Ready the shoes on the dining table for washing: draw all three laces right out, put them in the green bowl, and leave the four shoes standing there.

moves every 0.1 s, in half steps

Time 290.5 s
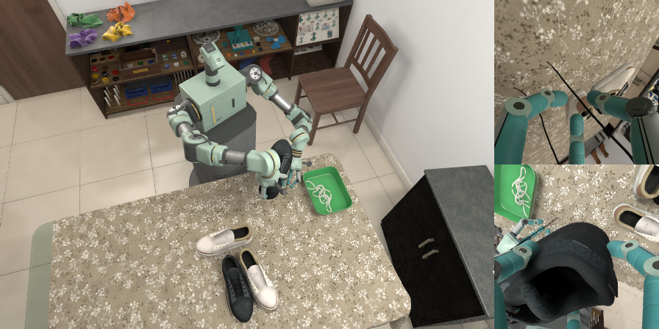C558 R514783400508598518402511486090t500442646i546521646m453521647e445740417 L541844432480577439571468437027t500523646i518489645m482490645e565836526

L484496463
L488496473
hold
hold
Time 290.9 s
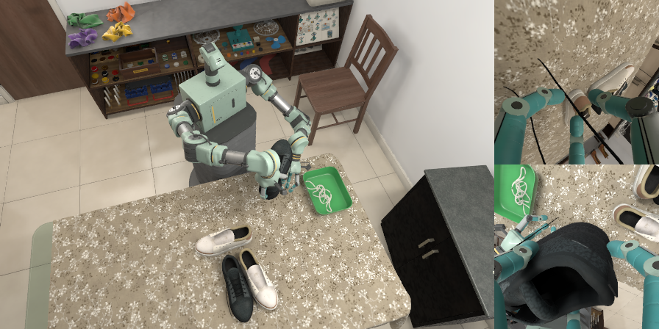C558 R514783399508598518402511486090t500442646i546521646m453521647e445740417 L540844427480577439571468437034t500525647i522487647m478487647e563835521

Lt500495500i496502500m504502500
Li496503500
Lt500494500i495503500m505503500
L499496502499500502500t500495500i495503500m505503500
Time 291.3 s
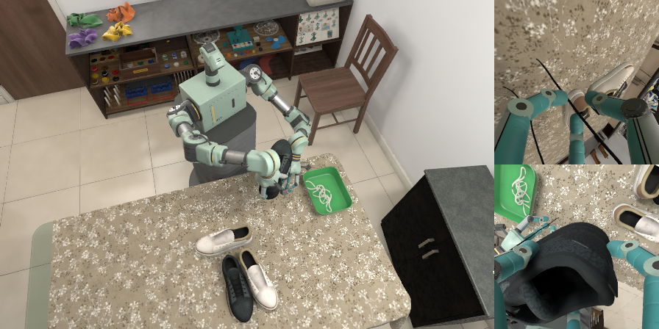C558 R514783400508598518402511486090t500442646i546521646m453521647e445740417 L539844426480577439571468437024t500519647i518490647m482490647e563835521

Lt500495500i495503500m505503500
Lt500495500i495503500m505503500
Lt500495500i495503500m505503500
Lt500495500i495503500m505503500
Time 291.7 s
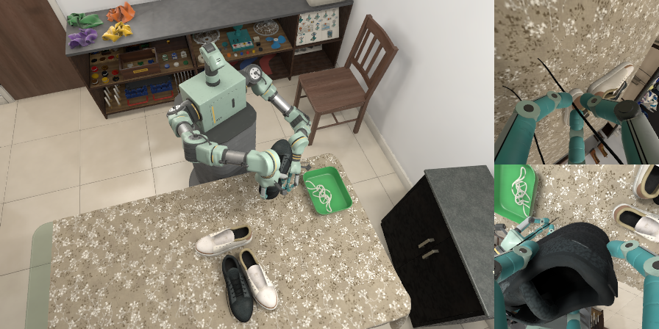C558 R514783399508598518402511486090t500442646i546521646m453521647e445740417 L540844426480576439571469437013t500514647i513493647m487493647e563835521

Lt500495500i495503500m505503500
Rt499530496i481488496m529476490 Lt500494500i495503500m505503500
Lt500494500i495503500m505503500
Lt500494499i494503499m505503499
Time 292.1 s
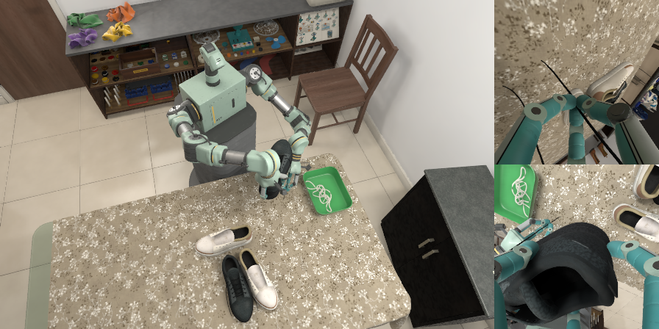C558 R514783400508598518402511486090t500442646i545521646m453521647e445740417 L540844426479576439571469437001t500508647i508496648m492495648e563835521

Lt500493499i494504499m506504499
Lt500493499i493504499m507504499
Lt500488493i486508491m514509491
Lt500477486i473515480m527516480
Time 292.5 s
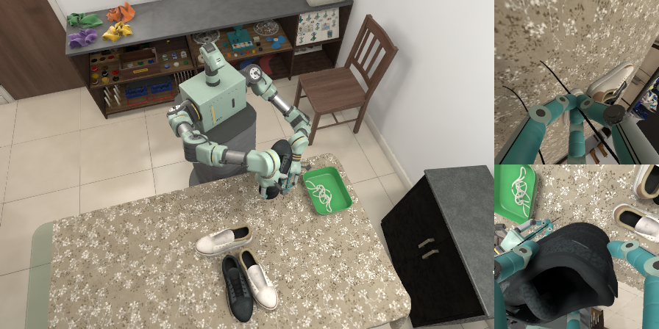C558 R514783400508598518402511486090t500442646i545521646m453521647e445740417 L540844426480576439571469437000t500506648i506497649m492496649e563835521

Lt500469479i465520469m535520469
Lt500472481i466519470
hold
hold
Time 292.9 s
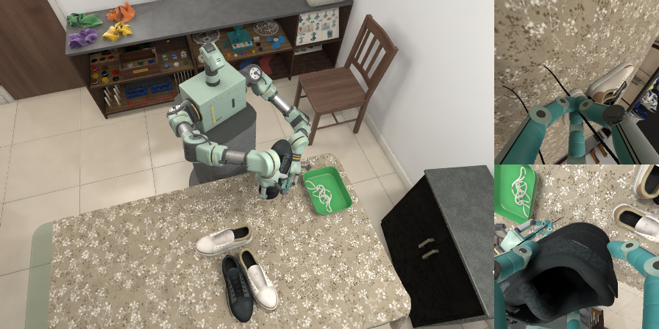C558 R514783400508598518402511486090t500442646i545521646m453521647e445740417 L540844426480576439571469437000t500504647i503496648m494496648e563835521

hold
hold
L499498504
hold
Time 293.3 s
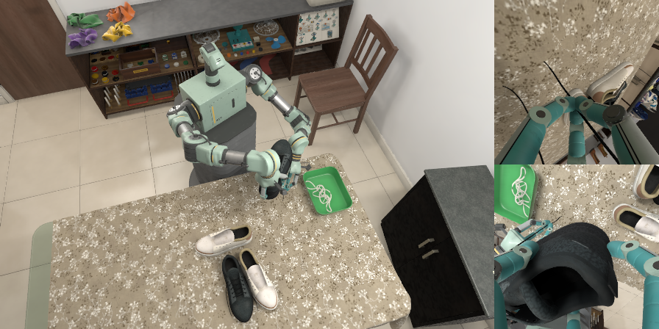C558 R514783400508598518402511486090t500442646i545521646m453521647e445740417 L540844426480576439571469437000t500504648i504495648m493496648e563835521

hold
hold
hold
hold
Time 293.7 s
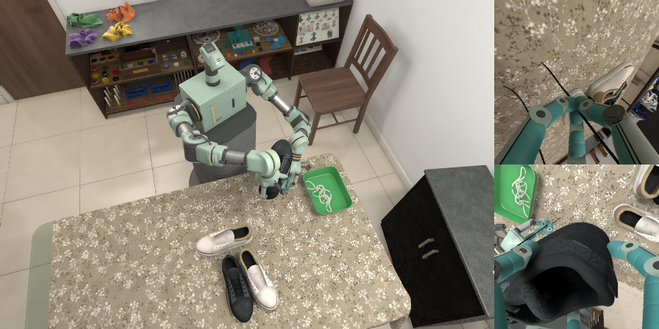C558 R514783400508598518402511486090t500442646i545521646m453521647e445740417 L540844426480576439571469437000t500504648i504495648m493496648e563836522

hold
hold
hold
hold
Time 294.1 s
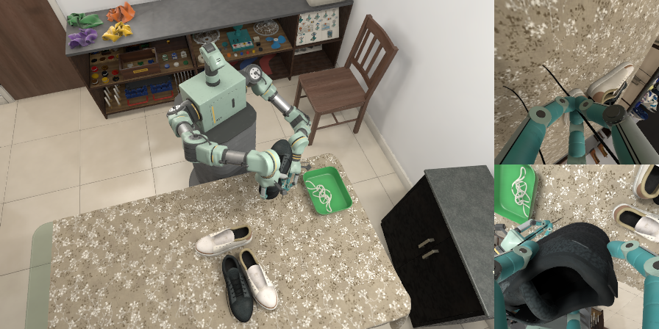C558 R514783400508598518402511486090t500442646i545521646m453521647e445740417 L540844426480576439571469437000t500504648i504495648m493496648e563836522

hold
hold
L498492493506472519500e490500484
L497486482514446540500e487496475
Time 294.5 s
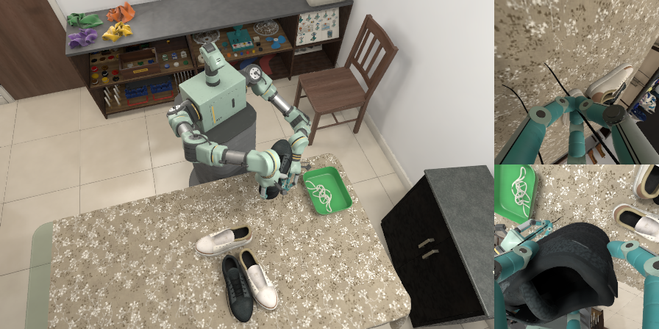C558 R514783400508598518402511486090t500442646i545521646m453521647e445740417 L540844426480576439575472440000t500504648i504495648m493496648e563836521

L496482473520422561500
L496480467521412572500
L504474461506412586500
L515466454489414597500e461544498
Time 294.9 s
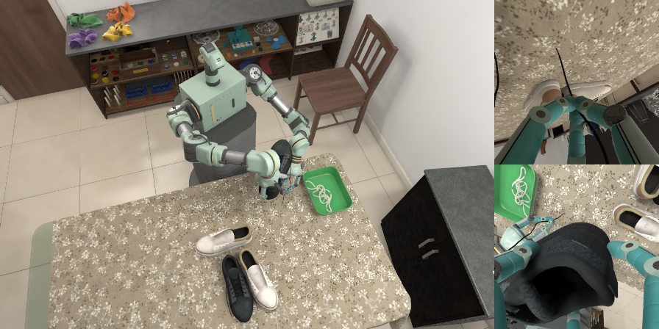C558 R514783399508598518402511486090t500442646i545521646m453521647e445740417 L540841421479574436597509478000t500504648i504495648m494496648e561835517

L527460450474418607500e446568510
L531458449468424614500e432576509
L537456451468434620500e427574506
L537454451468442624500e422566496
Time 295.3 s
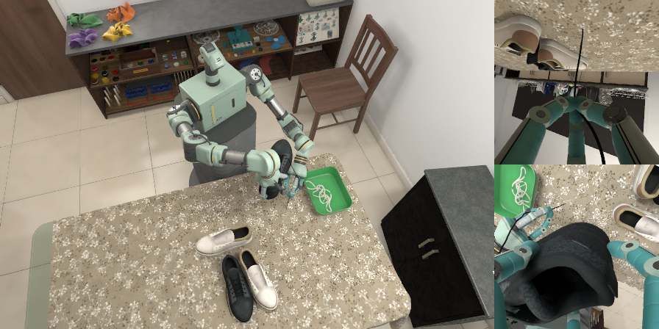C558 R514783400508598518402511486090t500442646i545521646m453521647e445740416 L544834412471547417578562508000t500504648i504495648m494496648e553845519

L538454453468454631500e421556485
L539450456472462632500e426542476
L543438464485468630500
L549420472501476626500
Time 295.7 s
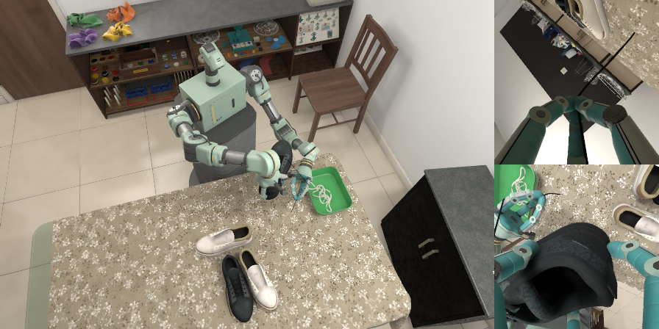C558 R514783399508598517401510486090t500442646i545522646m453521647e445740417 L549826405469515406520598509000t500504648i504495648m494496648e542852516

Rt499529496i482487497 L552408477514482624500
L554400482521488623500
Rt499529496 L554398482523492623500
Rt499529497 L554396482524496621500e533436456
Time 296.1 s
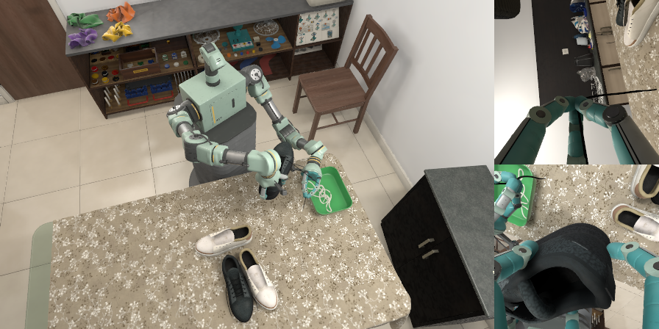C558 R514783399507598516401509488090t500441646i544522645m452519647e445740417 L557811401470505405458589518000t500504648i504495648m494496648e545846511

L556396482523498623500e533432456
R494494504t499530497i485485498m531480491 L552402483523500617500e532430460
R486500504506498496500t499531496i487485498 L539426490518502588500e526444471
R476512503506502494500t499530496m533482491 L526452498510504554500
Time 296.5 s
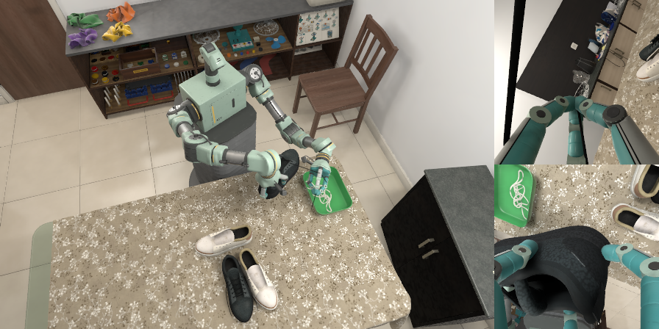C558 R514783399508598517401510489087t500441647i538518646m450517646e445740417 L564798398470498405418551525000t500504648i504496648m494496648e550837506

R458532501507508492500t499530496i492488498 L513472506505502525500
R440548497507514490500t499530496i493490498 L506478513
R426562495509518490500t499530496m535482490 L501472521501494504500
R416574492510522489500t499530496i493494498 L495464530501488503500
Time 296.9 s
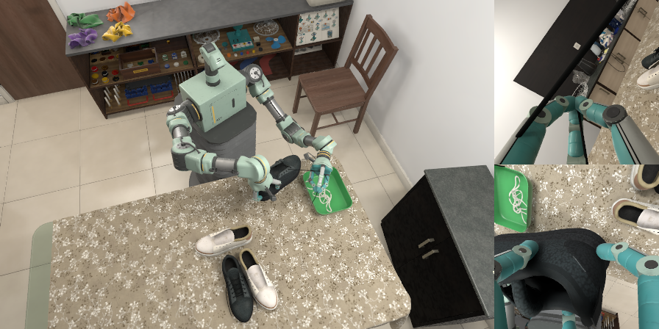C558 R508789398513598518401513499086t500441646i537513645m447516646e434744410 L565795399471497404414546524000t500504648i504496648m494496648e551836505

R412582493510524489500t499529497i494496499 L485452541499478502500
R408586493510526489500t499529497 L473442552494470504500
R409588496510526489500t499531496i493497499m535482491 L454436559484464505500e443552501
R415582496510528489500t499530494i488499499m534475489 L428440559474460508500
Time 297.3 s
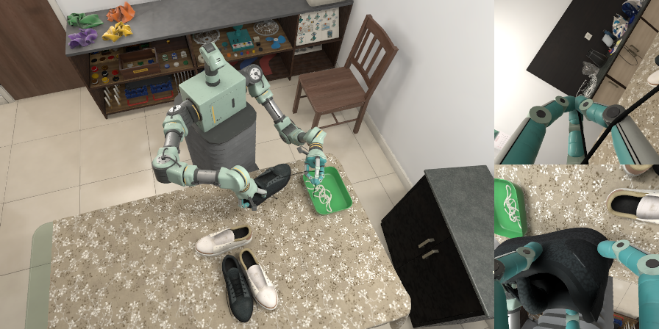C558 R495803397522596520403519516083t500446647i540513646m451521646e415754404 L561787406487493401411544508000t500504648i504496648m494496648e548841508

R419582497510530489500t499526496 L416446557461460510500
R422580496508530488500t499524496i488499498m531477491 L410454551454462512500
R430576496507528490500t499524496 L412464545450468511500e336570493
R438566497506524494500t499526496i489499498 L419474537453474510500e367558509
